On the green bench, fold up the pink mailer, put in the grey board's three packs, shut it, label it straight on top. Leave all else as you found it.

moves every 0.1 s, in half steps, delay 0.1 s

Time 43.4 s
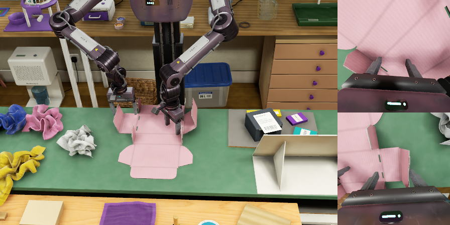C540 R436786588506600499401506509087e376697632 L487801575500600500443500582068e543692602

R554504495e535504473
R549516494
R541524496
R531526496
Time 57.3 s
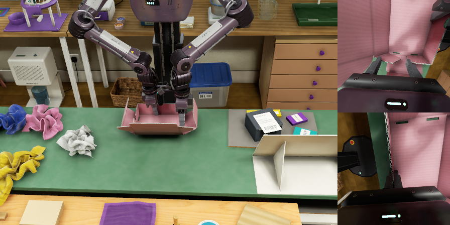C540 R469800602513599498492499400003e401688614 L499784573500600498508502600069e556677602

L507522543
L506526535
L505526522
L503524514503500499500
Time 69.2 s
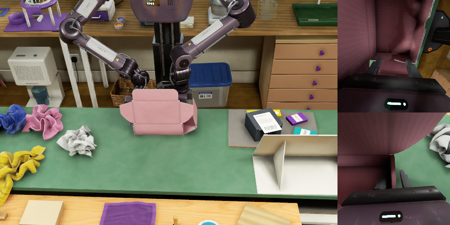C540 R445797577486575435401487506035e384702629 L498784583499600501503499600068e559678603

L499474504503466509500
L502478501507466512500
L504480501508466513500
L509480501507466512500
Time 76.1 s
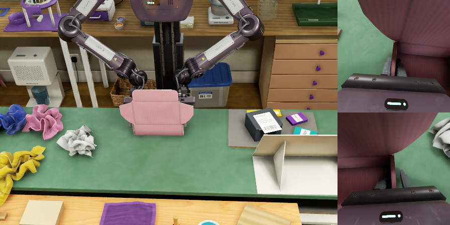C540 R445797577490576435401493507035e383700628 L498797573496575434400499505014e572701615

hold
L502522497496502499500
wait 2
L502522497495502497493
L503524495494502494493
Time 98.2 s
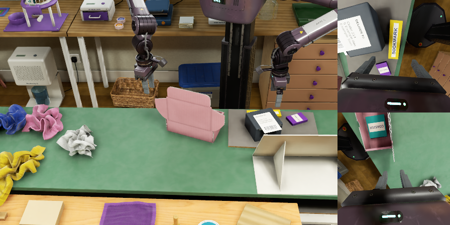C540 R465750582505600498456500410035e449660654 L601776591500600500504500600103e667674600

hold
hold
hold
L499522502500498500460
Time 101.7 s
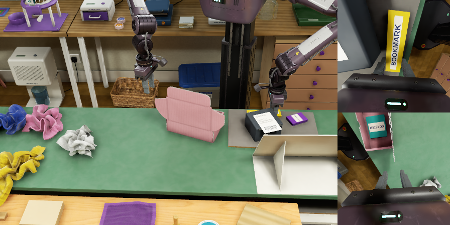C540 R465750582505600498456500410035e448660654 L601798591500600500503500600043e660681594

L502420511
L473416501498502499500
L443420491498504499500
L419438480501508498500
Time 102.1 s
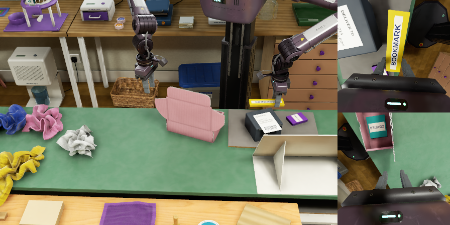C540 R466750582505600498456500410035e448660654 L601782593500600499503501600043e666677599

L404466471501514498500e411494420
L397486463500518500500e395496424
L398498462499520502500e398498437
L400502463499520502500e399502450
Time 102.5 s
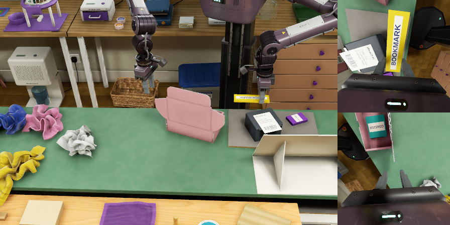C540 R465750582505600498456500410035e449660654 L581773586501600500513500599043e649675584

L398502462499520502500
L398506466500520500500
L397510471500518500500
L394514478499516502500
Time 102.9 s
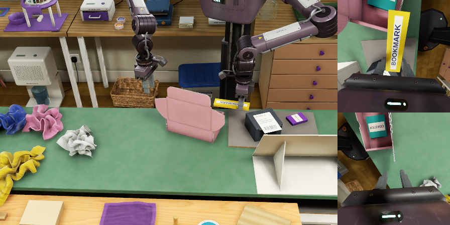C540 R465750582505600498456500410035e448660654 L556775576501600500530500595043e620677574

L395518488499512502500
L398524495499510502500
L401532497499510502500
L422546499e409526519
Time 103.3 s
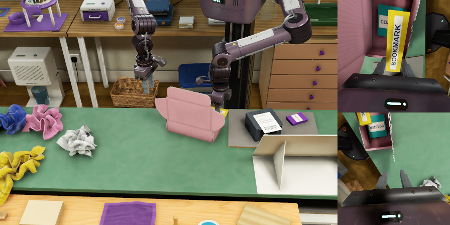C540 R465750582505600498456500410035e448660654 L535779574501600500538500593043e603680574

L454568501499504502500e429532520
L479572498e456540519
L496558499499500502500
L503536502
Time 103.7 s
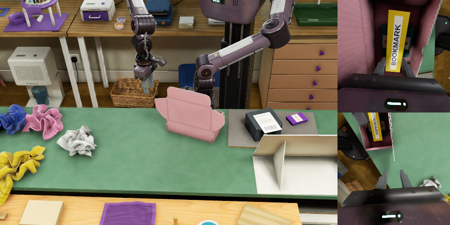C540 R465750582505600498456500410035e448660654 L522794573500600500541500591043e586689579

hold
hold
hold
hold
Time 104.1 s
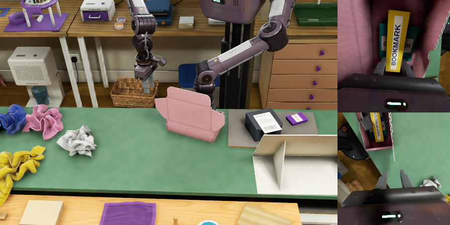C540 R465750582505600498456500410035e448660654 L522797573500600500541500591043e586690579

L503500499
L506500499
hold
hold
hold
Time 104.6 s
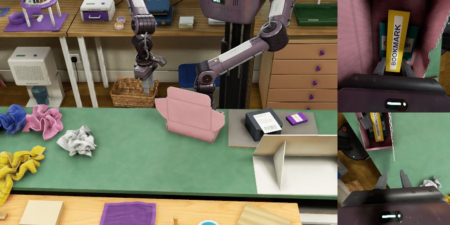C540 R465750582505600498456500410035e448660654 L523797573500600500541500591043e587690579

L504500501500500500529
hold
L507500500
L507494500500498500500
L511464502500490500500
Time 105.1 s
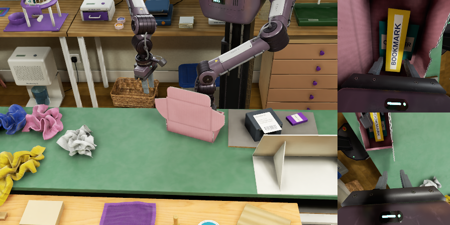C540 R465750582505600498456500410035e448660654 L523797573500600500541500591067e587690579

L518430502500480500500
L534416499500474500500
L556418491500470500500
L580440481500470500500
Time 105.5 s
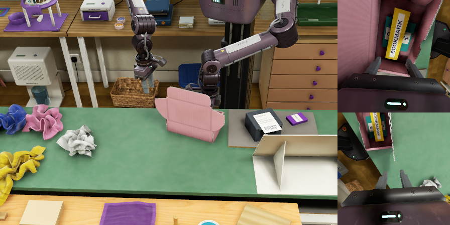C540 R465750582505600498456500410035e448660654 L529783572500600500526500597072e595685576

L597466473500472500500e588474491
L606480474502476501500e592480498
L607484479503478499500
L608488492501480498500
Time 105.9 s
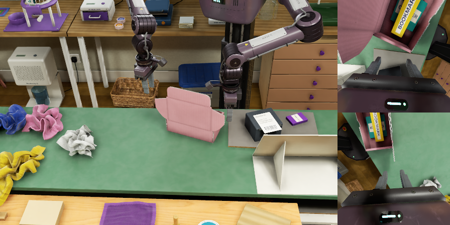C540 R465750582505600498456500410035e448660654 L553775566500600500503500600072e621678574

L609492505500482500500
L609498517500486500500
L607500523500488500500
L607500527500490500500
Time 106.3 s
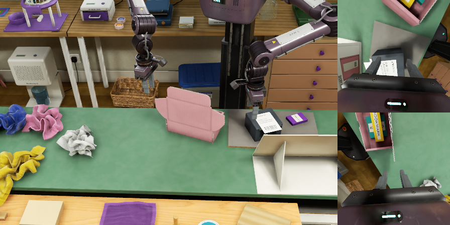C540 R465750582505600498456500410035e448660654 L577774569500600500492500600072e645677582

L606500529499490497500
L606502529501490498500
L606502529500490500500
L606500529500490500500
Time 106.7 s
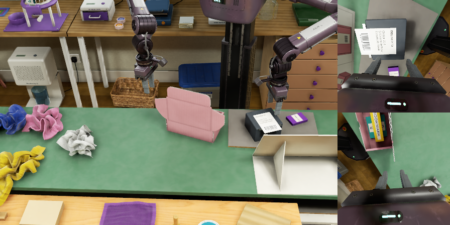C540 R465750582505600498456500410035e448660654 L598774574500600500485500599072e660676593

L604502528500488500500
L598514526500486500500
L586528523501486498500
L551546514501484498500
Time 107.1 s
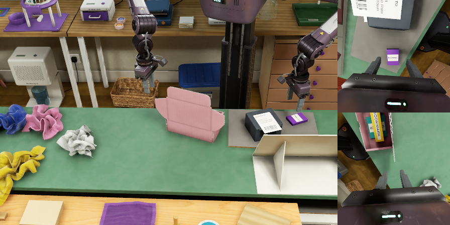C540 R465750582505600498456500410035e448660654 L623778580500600500474500597072e677673615

L518558505498484499500
L502540501
L499514502500496500500
hold
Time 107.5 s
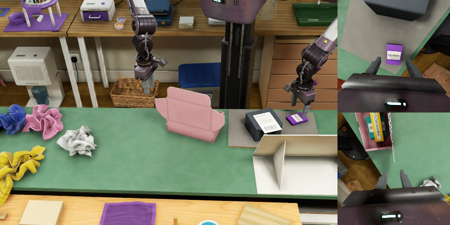C540 R465750582505600498456500410035e449660654 L625787580500600500467500594072e676673614

hold
hold
hold
hold
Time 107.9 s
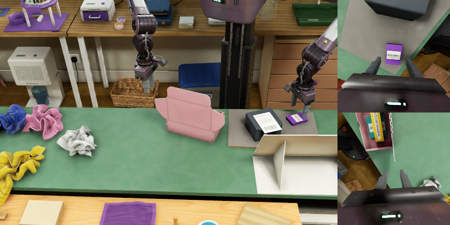C540 R465750582505600498456500410035e448660654 L625787580500600500466500594072e676673614

hold
L498498503
L495496504
hold
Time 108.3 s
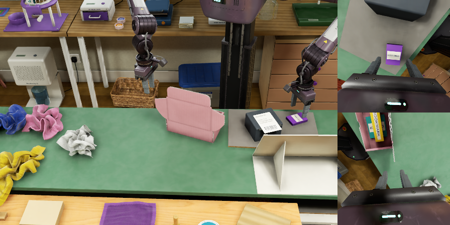C540 R465750582505600498456500410035e448660654 L625787580500600500466500594072e676674613

hold
hold
L497518501500502500500
L494538501
L496546502498502499500
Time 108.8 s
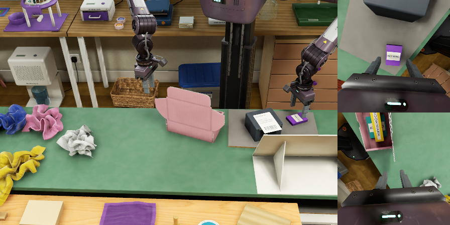C540 R465750582505600498456500410035e448660654 L624788580500600500467500594072e675674612

L499542502
L499530502
L501520503
L501510503
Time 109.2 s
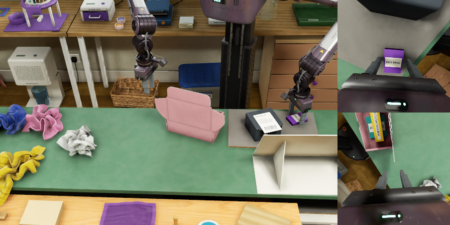C540 R465750582505600498456500410035e448660654 L624798580500600500468500595072e672677607

hold
hold
L499498502500500500496
hold
hold
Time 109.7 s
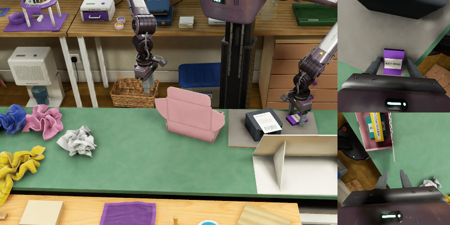C540 R465750582505600498456500410035e448660654 L624799580500600500468500595072e671677606

L499498502500500500496
L499498502500500500496
L499498502500500500496
L499498502500500500496
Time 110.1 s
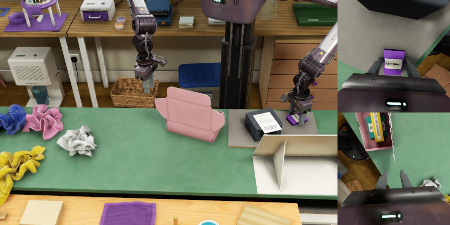C540 R465750582505600498456500410035e448660654 L624799580500600500468500595062e671677606

L499498502500500500496
L499498502500500500496
L499500504500500500496
L499500504500500500496
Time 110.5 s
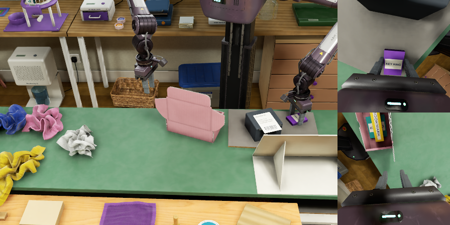C540 R465750582505600498456500410035e448660654 L624799580500600500468500595054e671677606

L501498503500500500496
hold
L499498502498500499496
hold
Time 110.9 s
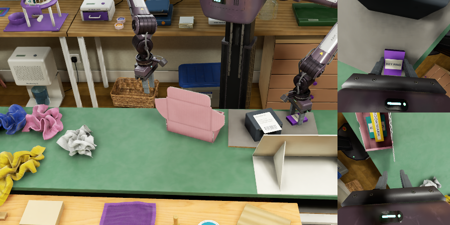C540 R465750582505600498456500410035e448660654 L624799580500600500468500595052e671677606

L498498503500500500505
L501494503
L502470501
L501442503499502502500
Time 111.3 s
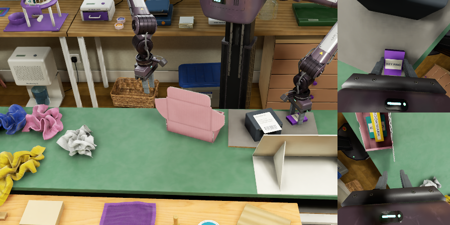C540 R465750582505600498456500410035e448660654 L624798580501600500468500595051e671677606

L500418512500510500500
L490410515500520500500
L456430505500522500500
L423458490501522498500
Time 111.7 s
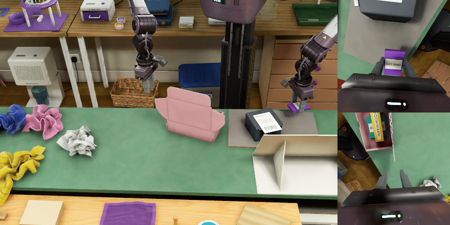C540 R465750582505600498456500410035e448660654 L622781582500600499477501597051e677673615

L403480479501522498500e444516410
L398490476500518500500e430506406
L399490475500516500500e421508412
L401490480500518500500e416510421
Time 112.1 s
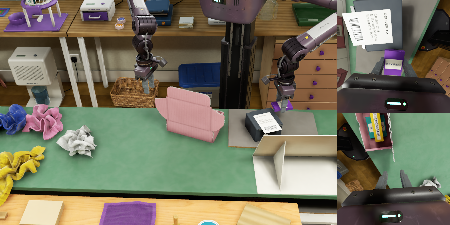C540 R465750582505600498456500410035e449660654 L601777576500600500492500600051e666675599

L401492483500518500500e413506428
L401490480499516502500
L399492479499516502500
L398494481500518500500
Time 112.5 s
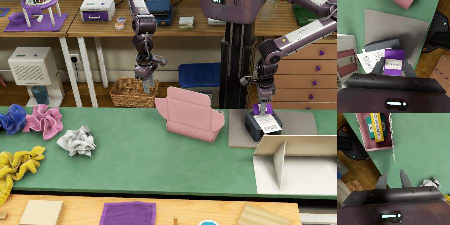C540 R465750582505600498456500410035e448660654 L579775571500600500506500600051e648676584

L398496491500518500500
L399498501499518502500
L399500512499516502500e397506478
L399502519498516499500e393504485
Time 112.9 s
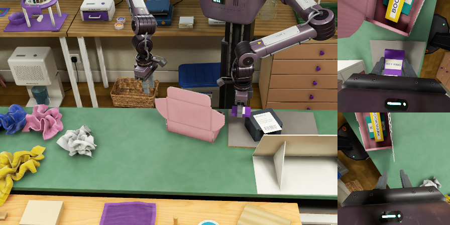C540 R465750582505600498456500410035e448660654 L556775569500600500519500598051e627678575

L401504523498518499500e395506493
L403506524499518502500e403510501
L403506524499516502500e401510509
L404508526500516500500
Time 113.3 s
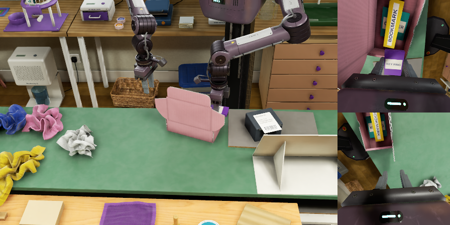C540 R465750582505600498456500410035e448660654 L531776575501600500533500594051e599680574

L411520523500514500500
L423536519499512502500
L451556513499508502500
L474568507
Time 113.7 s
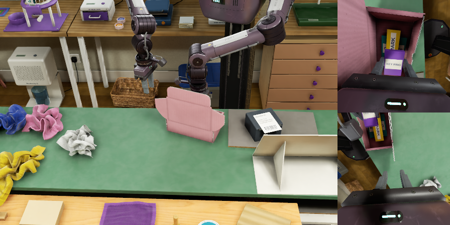C540 R465750582505600498456500410035e448660654 L513785579501600500542500591051e581685580

L492562502
L500544500
L504522501
hold
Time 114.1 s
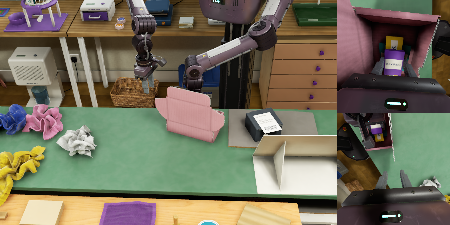C540 R465750582505600498456500410035e448660654 L512795579501600500542500591051e577691583

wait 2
R502498501500500500489 L504500501500500500514
hold
R503498502 L507500500
L507494500
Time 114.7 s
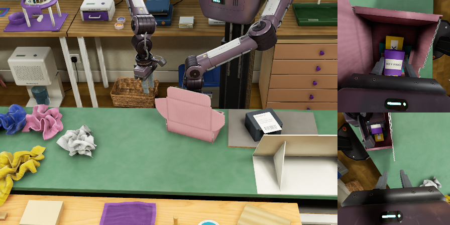C540 R465750582505600498456500410035e448660654 L512795579501600499542500591051e577691583

L512466500
L517434499502500501500e525462480
L532420492e541450474
L549418484501500503500
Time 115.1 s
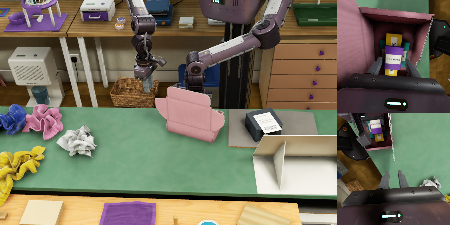C540 R465750582505600498456500410024e448660654 L514788579500600500542500591065e581687580

L565426474
L574436465502500501500
L577442462503500502500e573454483
R504498501498500499500 L577442462e571432490
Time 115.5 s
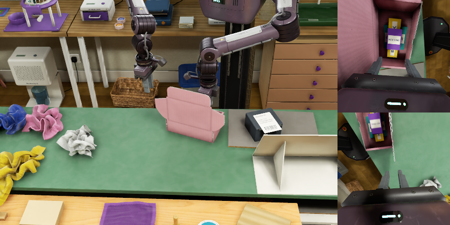C540 R465750582505600498456500410024e448660654 L527771573498600500542501591065e597677574

R515494495494500487500 L574440460501500503500e568430499
R527490489489498476500 L564440458501500503500
R529488485485498471500 L531440446502500501500
R532488485487500470500 L496446433502500501500e481460504
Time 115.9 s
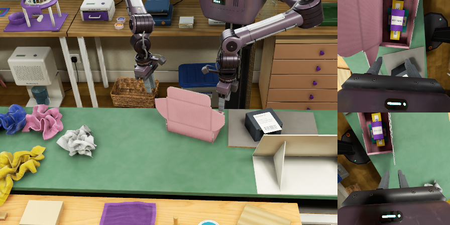C540 R468749581514599494457500410024e446661657 L543759563496600501542501591065e614664573

R530490484487498470500 L474470435e453466502
R527488484487498470500 L466492446
R529486485487500470500 L477500473
R529486488487498472500
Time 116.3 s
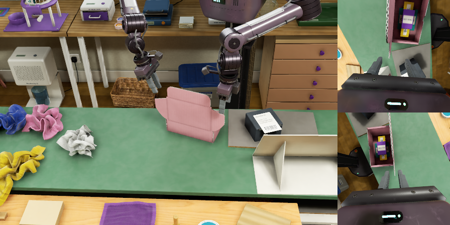C540 R475747577537592484458501409024e443666661 L539751549496600502542500591065e608658574

R520490494492498483500 L503498502
R510494499
hold
hold
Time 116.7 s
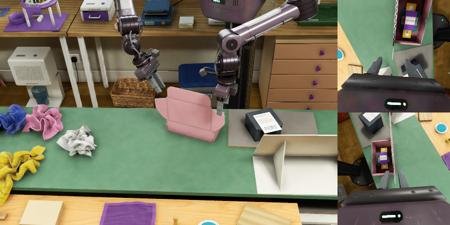C540 R478745575549585479459501409024e441669664 L538751548496600502542500591065e606658574

hold
hold
hold
hold
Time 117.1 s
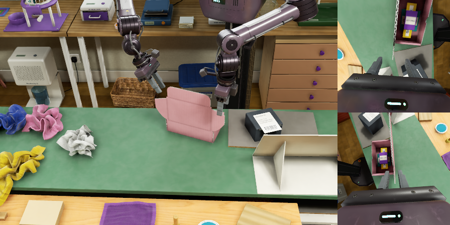C540 R478745574549585479459501409024e441669664 L538752548496600502542500591065e606658574

R503496502 L505498503
R506496502
L505498503
hold
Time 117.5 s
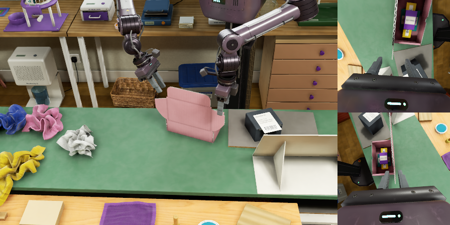C540 R479745574549585479459501409024e441669664 L538751548496600502542500591065e607658574

hold
R523500491500502500496 L501520498502500501460
R544500481 L501538496503500499460
R552500479 L501544496503500499460
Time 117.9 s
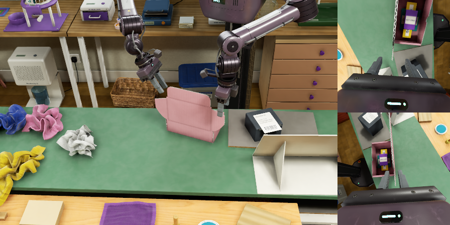C540 R483745572549585479458502409020e443670661 L538756548496600503542499591065e606661574

R545498482500500500500 L501538496503500499500
R528498490 L501522498
L501504503500500500475
hold
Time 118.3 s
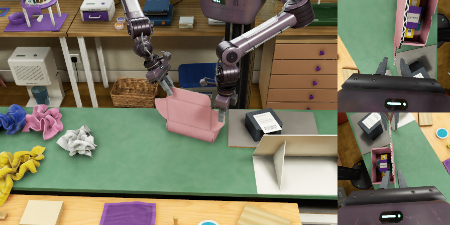C540 R490745569549585479458502409020e445670658 L538761547496600505542498591028e604664573

hold
hold
hold
hold
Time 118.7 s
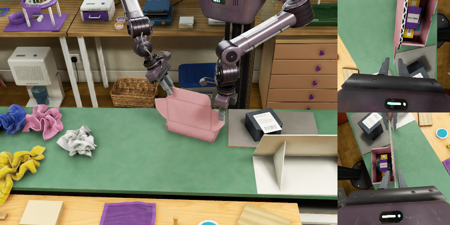C540 R489745569549585479458502409020e444670658 L538761547496600504542498591024e604664573

hold
R502498504
hold
R501498503500500500480 L501498503500500500476
R503498502497500501500 L501500503
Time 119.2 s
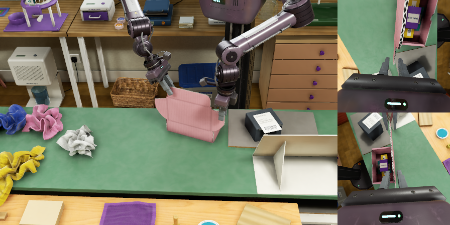C540 R490745569549585479458502409020e444670658 L538761547496600504542498591024e604664573

R503498502496500502500 L503502502
R504500505493500503500
R504498505488500504500
R503500507483500508500 L501498503
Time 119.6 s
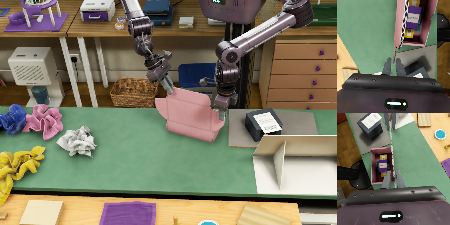C540 R490745569548585476458498409006e444671660 L538762547496600505542497591006e604664573

R503500509475500512500e481500533
R506502513465500517500
R507502514455500521500
R508506517449498524500
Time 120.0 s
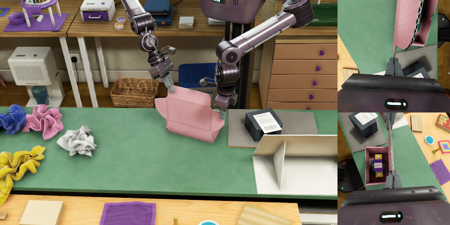C540 R491745571538581456459472413002e437673673 L538762547496600504542498591002e604664573

R507508514442498526500
R508510513442498526500
R508510513443498525500
R509512511445498526500e501544532
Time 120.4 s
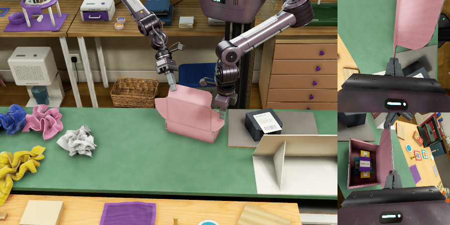C540 R492746574525565428467436431002e435678685 L538761547497600504542498591002e603664573

R508512510447498525500e507548512
R506512506452498521500e509548497
R505510503462498518500
R505506503476498511500
